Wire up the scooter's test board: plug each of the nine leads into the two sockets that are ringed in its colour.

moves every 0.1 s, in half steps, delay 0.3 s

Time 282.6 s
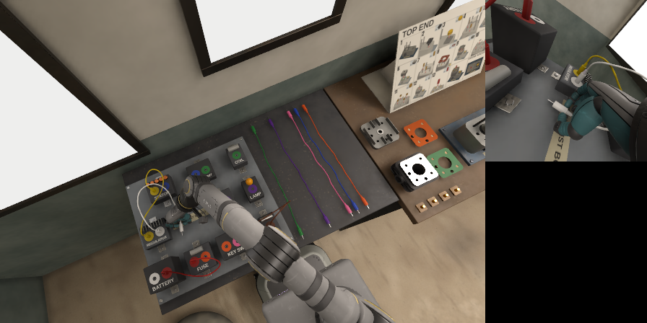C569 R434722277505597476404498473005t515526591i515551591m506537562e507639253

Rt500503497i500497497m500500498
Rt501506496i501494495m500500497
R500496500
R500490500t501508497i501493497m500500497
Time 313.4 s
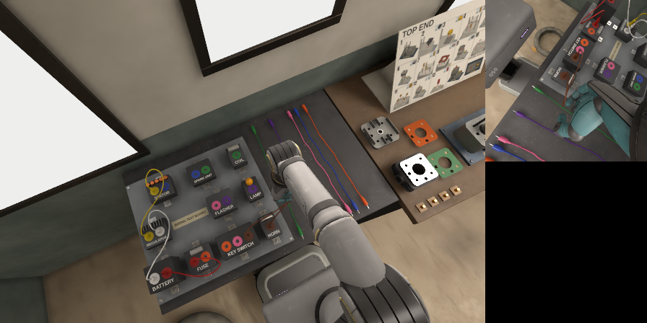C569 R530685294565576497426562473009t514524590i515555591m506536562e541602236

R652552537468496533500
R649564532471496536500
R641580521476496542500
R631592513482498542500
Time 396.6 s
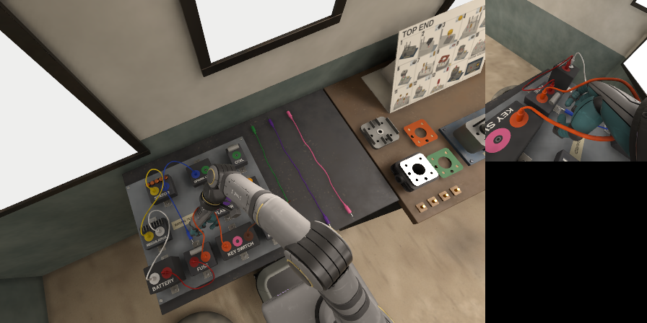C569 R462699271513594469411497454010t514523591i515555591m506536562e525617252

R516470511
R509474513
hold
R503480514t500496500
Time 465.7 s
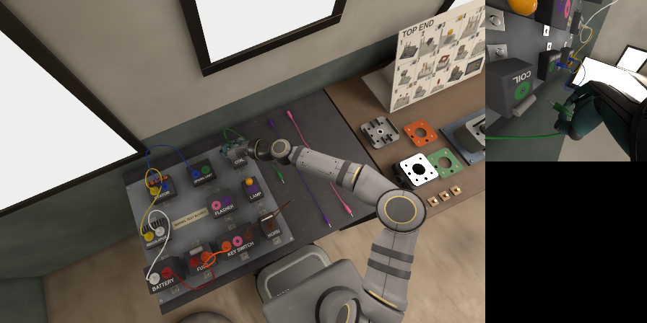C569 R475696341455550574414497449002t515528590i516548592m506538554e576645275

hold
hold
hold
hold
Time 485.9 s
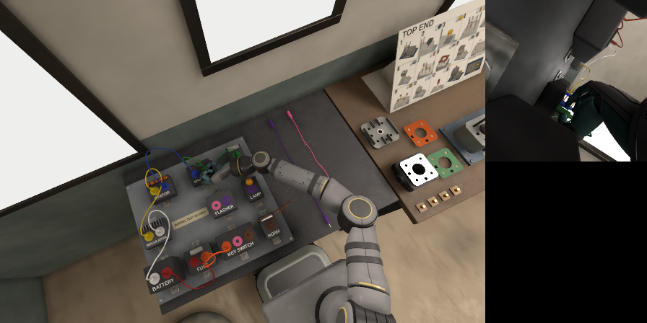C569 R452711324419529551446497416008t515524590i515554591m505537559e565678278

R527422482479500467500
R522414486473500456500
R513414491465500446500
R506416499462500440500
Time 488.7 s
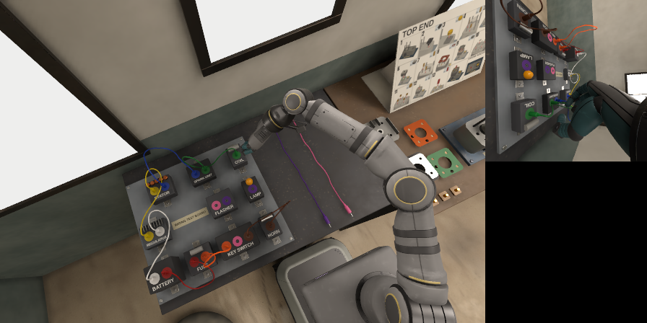C569 R493683334457586529441498419010t515523590i515555591m505536562e578640286

hold
hold
hold
R502502500
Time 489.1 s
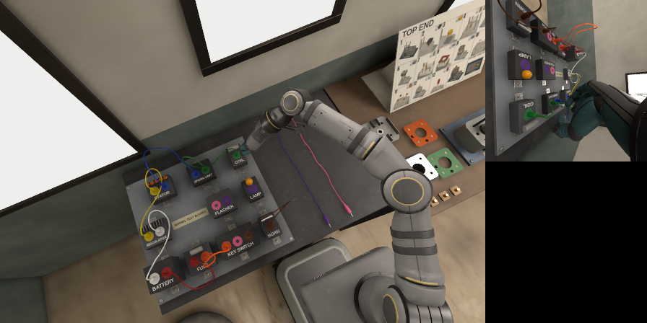C569 R491683334458586529441498419010t515523590i515555591m505536562e578640286

R511512492499498494500
R526532478495496485500e503484495
R550556464490492471500e506474489
R582580449484492460500e507462484
R621596439476494450500e512454479
R662602433466502443500e515444473
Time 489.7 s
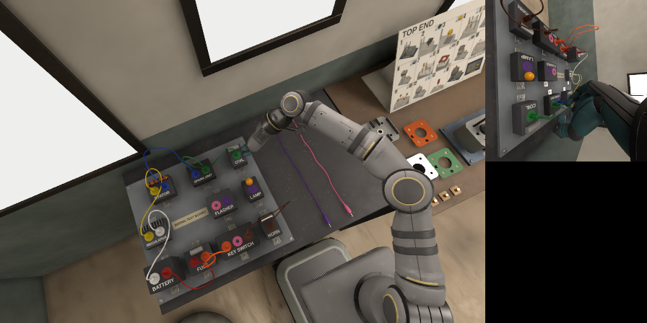C569 R493685333460587528442499419010t515523590i515555591m505536562e579639286

R698594430459512439500e518440468
R724578425453526440500e519436462
R733552419453536446500e520436457
R726526416452546454500e519438453
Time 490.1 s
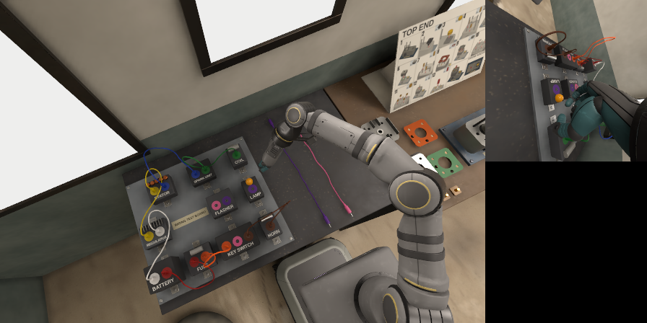C569 R510700323482597517445504417010t515523590i515555591m505536562e581632283

R701504415457552466500e517444452
R666490420464552474500e514452456
R625482432472546483500e511462463
R586482448480534490500e509472472
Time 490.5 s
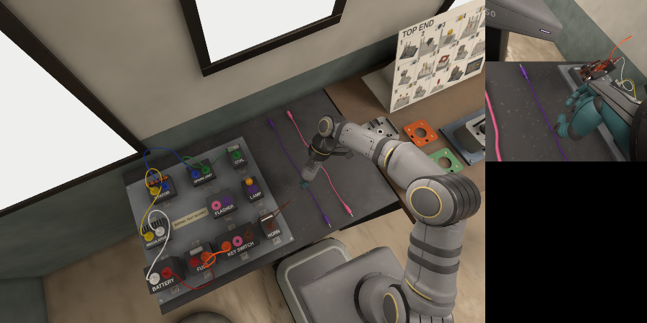C569 R547710310513599492433503426010t515523590i515555591m505536562e584622276

R549488470489522494500
hold
hold
R502500500498500498500
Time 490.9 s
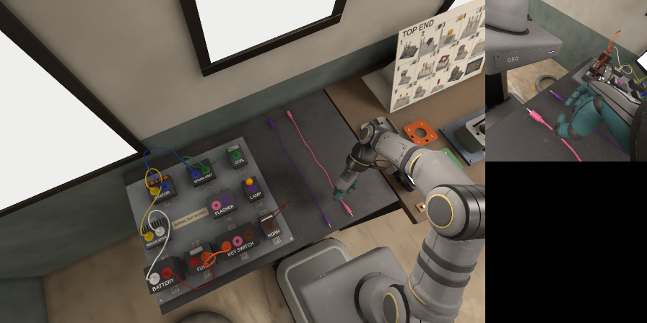C569 R570708298519594471416500446010t515523590i515555591m505536562e587614270

hold
hold
R501512496500500500500
R504526491500502500500
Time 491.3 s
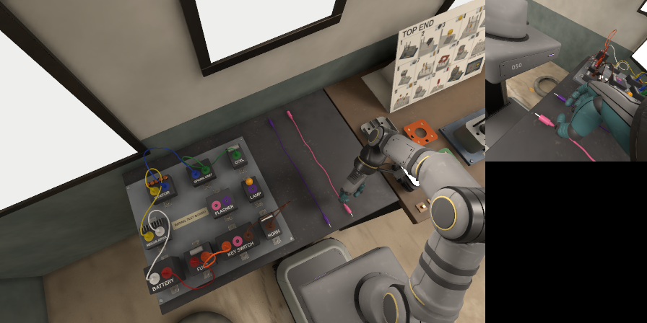C569 R573708296518593468413500450010t515523590i515555591m505536562e587614269

R507546484500504500500
R511560482500504500500
R510568480500504500500
R511570482500504500500
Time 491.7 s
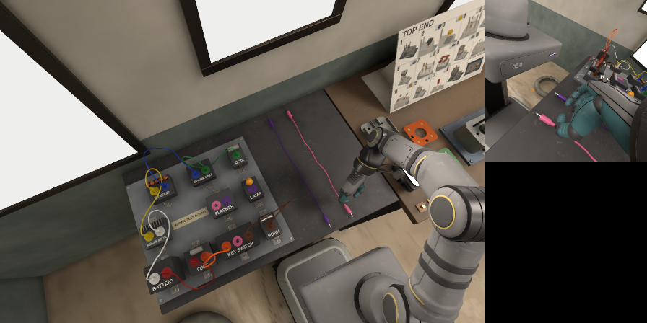C569 R573709296519593468413500450010t515523590i515555591m505536562e587614269

R507560486
R505548493
R502534498
R500522500
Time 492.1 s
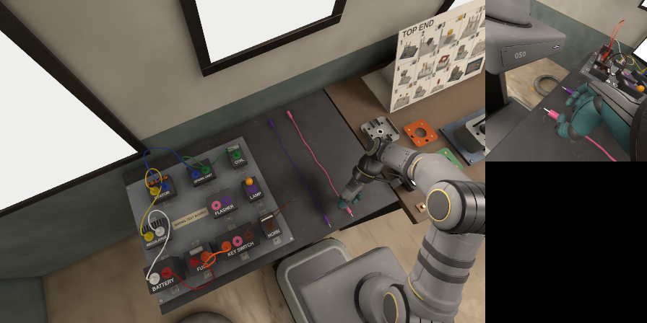C569 R575720293518593467412500452010t515523590i515555591m505536562e588618273

hold
R500504500
Rt500501500
hold
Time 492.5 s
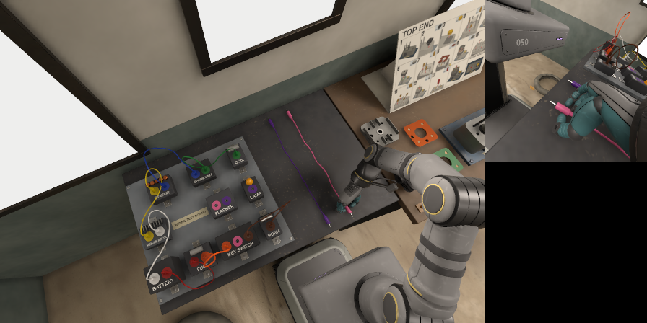C569 R575726292518593467412500453010t515523590i515555591m505536562e589621276

hold
Rt500504501i501496501
hold
Ri501496500
Rt499503500i500495500
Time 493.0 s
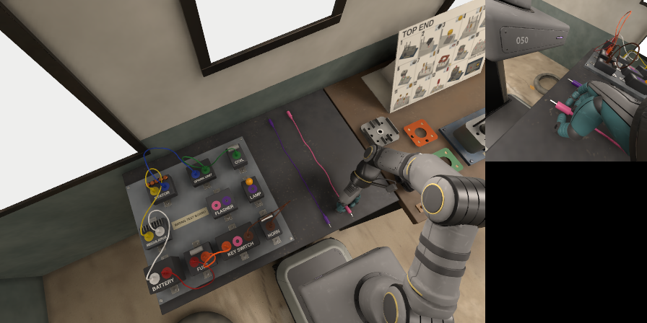C569 R575727292518593467412500453009t515524590i515555591m505536562e589622276

Ri500495500
Ri500497500
Rt499500499i500498499
Rt500503498i501496497m500500498
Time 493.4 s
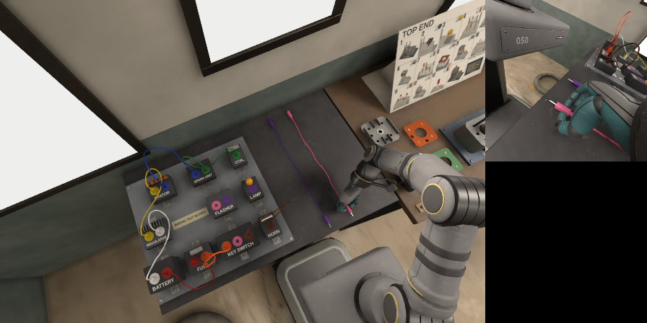C569 R575727292518593467412500453003t515527591i516550592m505536562e589622276

Rt500506496i501493495m500500497
Ri501494496
R500498500t500506498i501494498m500500497
R500492500t500503500i500496500m500500497
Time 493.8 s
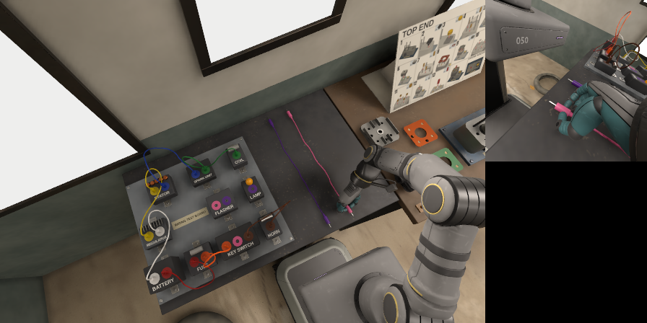C569 R575727292518593467412500453002t515527590i515549591m505536562e589622276

R500478500t500502500i500497500
R500460500500500502500t501503499m500500497
R500434500505498503500
R502402500507498507500m500500498
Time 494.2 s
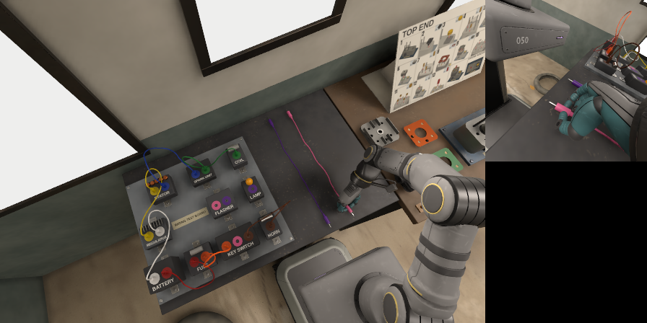C569 R575727292518593467412500453001t515528590i515548591m505537558e589621276

R502368500512496510500
R504340499517494515500i501496498m500501499
R506322499520494517500t500505498i501496497m500501499
R506312499520494518500i501495497m500501498
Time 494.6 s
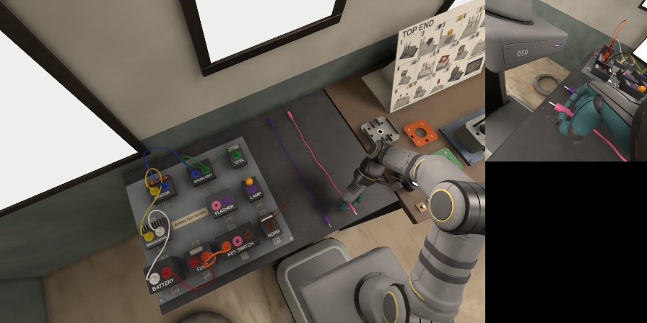C569 R575717292517594469412500452002t515527590i515548592m505537555e589616270

R504308497520492520500t501506497i501494496
R504308497522492520500t501507497
R506314499520492518500t501508496i501493496
R506328499520494517500t501508497
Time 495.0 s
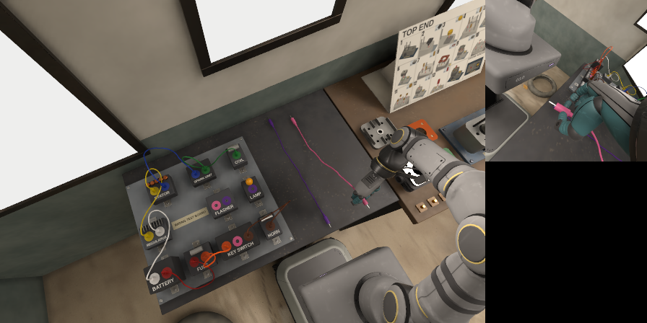C569 R576691292509597480414498450002t515528590i516547591m505538554e588603253

R504358499515494515500t501508497i501492497
R502394500511496512500
R502434500
R502466502503498504500
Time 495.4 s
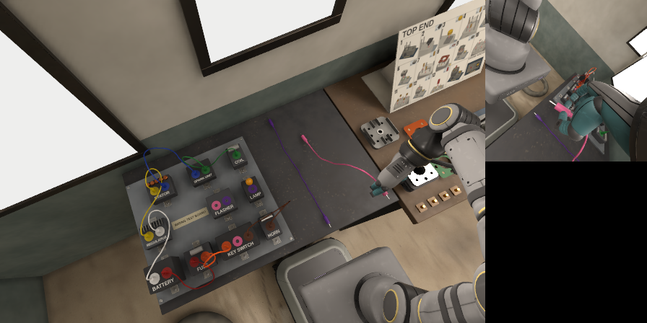C569 R576661292500600492416495446001t515528590i515547591m505538553e585598238

hold
R500494502
Rt501505498i501495497
Rt501503499i501497498
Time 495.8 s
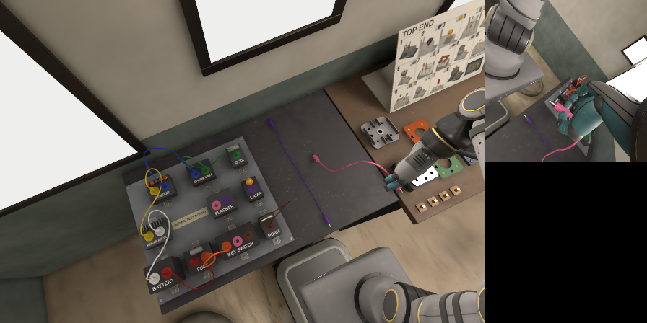C569 R576647292495600497417494444001t515528590i515547592m505538553e584597235

hold
Rm500500501
R498502502t500504499
hold
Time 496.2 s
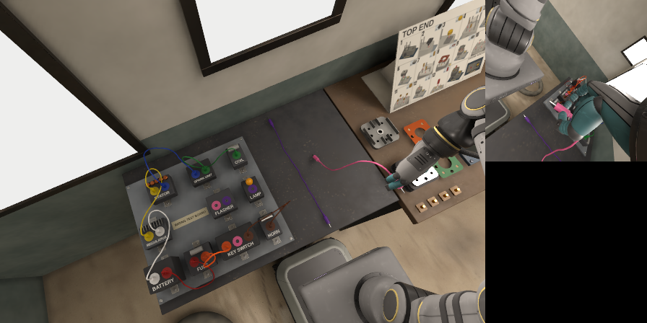C569 R576647292495600497418494444002t515528590i515547592m505538553e584597234

hold
hold
R500500502
hold
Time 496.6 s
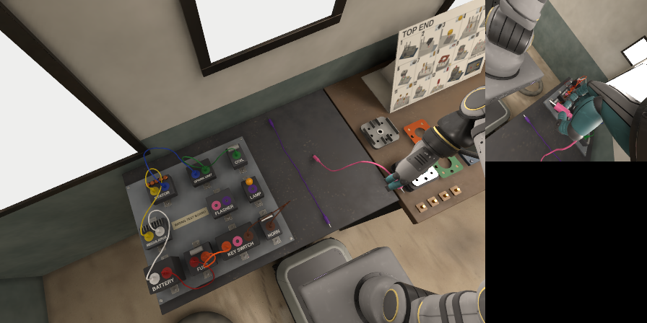C569 R576647292495600497418494444002t515528591i516548592m505538554e584597235

R498500500 B500499500
R491500498 B500496500
R485500495 B500493500
R480500494 B500490500
R474500491 B500488500
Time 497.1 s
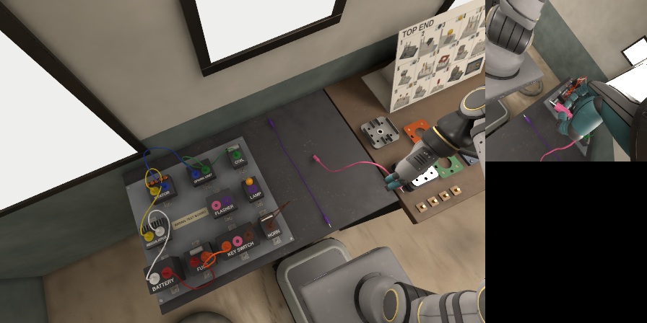C569 R576647292495600497418494444002t515528591i516548592m505538554e585597235

R471500487 B500486500
R471498487 B500487500
R473498489 B500489500
R476500491 B500492500
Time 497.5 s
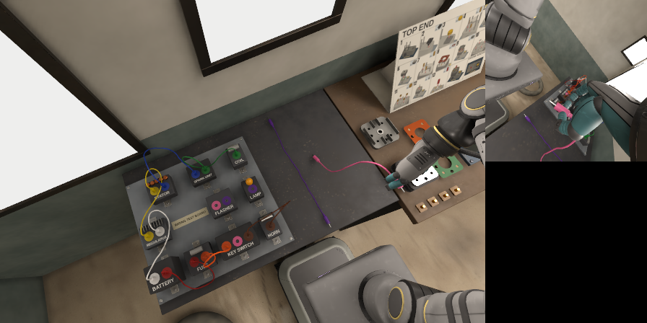C569 R577647293495600497418494444002t515528591i516548592m505538554e587597235

R482500493 B500495500
hold
hold
hold
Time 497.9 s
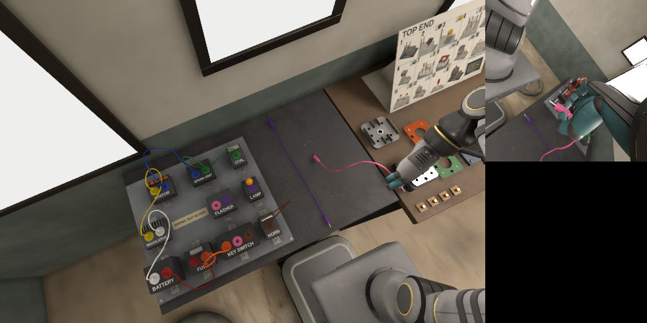C569 R577647293495600497418494444002t515528591i516548592m505538554e591597234

hold
hold
hold
R495498517505494505500
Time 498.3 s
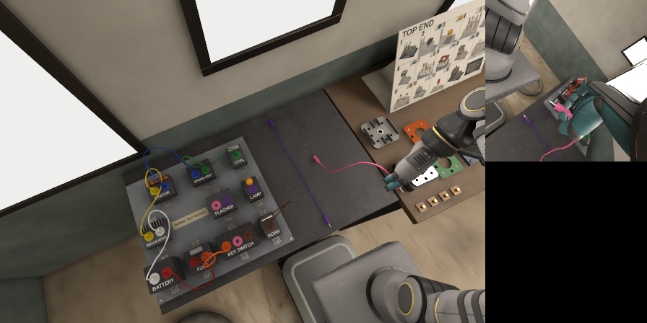C569 R576647292495600497418494444002t515528591i516548592m505538554e591597234

R489498535511488512500
R479496571521476524500
R470494604532466537500
R463488632544454548500
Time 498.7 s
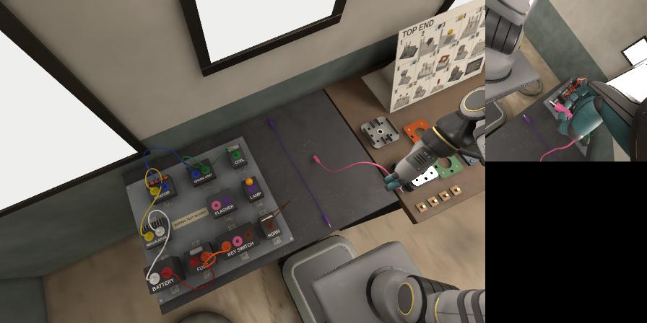C569 R576647293494600498418494443002t515528591i516548592m505538554e591597234

R459480645552446557500t501505498i500496498
R461462640554444559500t501506497i501495497
R466444625552448559500t501507497i501494497m500500499
R468418594545456552500t501507496i501493496e529562596
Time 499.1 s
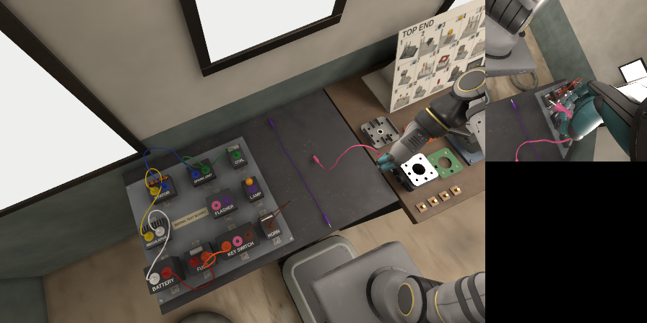C569 R571646307477597510430490429002t515528591i516548592m505538554e593599246

R471396561535468544500t501508496i501492496e531558575
R470374524525480536500e534544550
R472358493518490529500e535534534
R473358475513496524500e525524522
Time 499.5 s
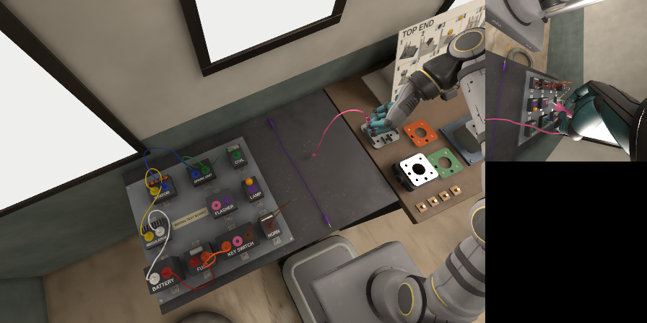C569 R564638328444579522457495410002t515528590i515547592m505538553e597608265

R475364464508498521500e510520520
R475386458506498521500e510510508
R473414454506498521500e525490481
R468458451506498521500e553472449
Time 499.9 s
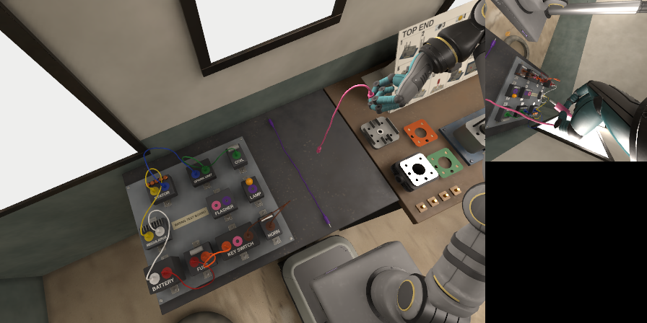C569 R558617330429566525466500406001t516528590i515547592m505538553e602614272

R464512450506498521500e572462421
R464564450506498519500
R462616451506498519500
R460650451506500519500
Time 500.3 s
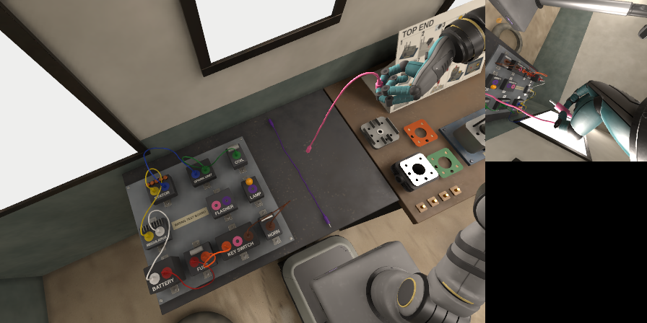C569 R553601323422557527467500405001t516528590i515547592m505538553e606614270

R458660453505504517500e561500437
R452652454503508514500e568522462
R440632453502518508500e569536478
R423614450500526502500e565542487
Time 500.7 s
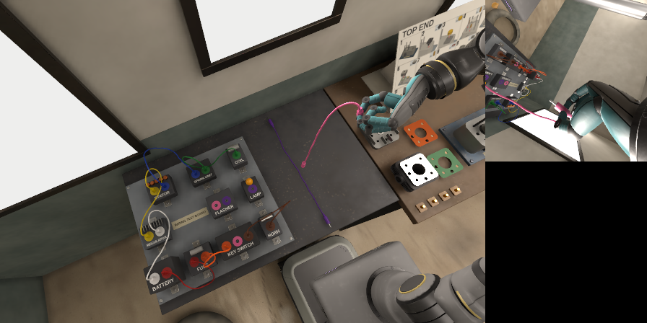C569 R546615315416547528469499405001t516528590i515547592m505538553e617609256

R405606443497534495500e556544497
R394604439494540491500e544544514
R386612437494544491500e522536530
R383620435494546491500e495522548
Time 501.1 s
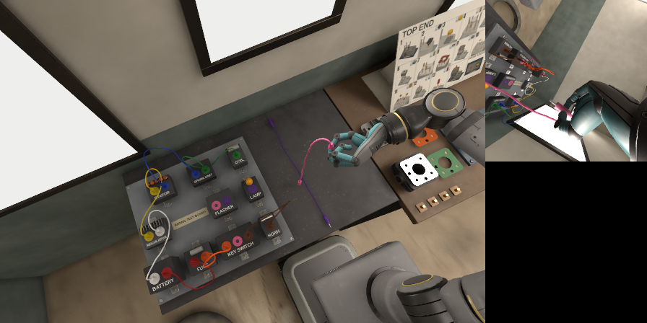C569 R537637308416541535461498408001t516528590i515547592m505538553e628613251

R382630432494548491500e465512568
R384636427492548491500
R386638419492548491500
R388634410492548489500
